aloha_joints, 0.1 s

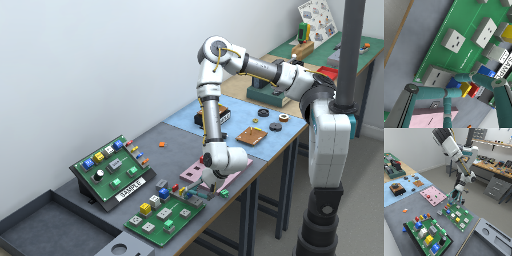R joints 118 -1 -132 116 -107 71 -31, 467 -46 44, 51 -29 -81, 70 -42 58, 30, tips 0 21 185, 19 10 199, -19 9 200. Torso joints 326. Base. Camera 305 1233 1118, 10 -85 -52, -99 -11 -2
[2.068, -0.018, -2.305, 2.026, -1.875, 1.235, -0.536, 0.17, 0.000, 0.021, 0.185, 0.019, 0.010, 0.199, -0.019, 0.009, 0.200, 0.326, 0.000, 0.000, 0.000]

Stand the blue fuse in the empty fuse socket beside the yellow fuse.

[2.064, -0.015, -2.308, 2.022, -1.876, 1.228, -0.542, 0.08, 0.000, 0.008, 0.193, 0.008, 0.008, 0.197, -0.011, 0.008, 0.198, 0.326, 0.000, 0.000, 0.000]
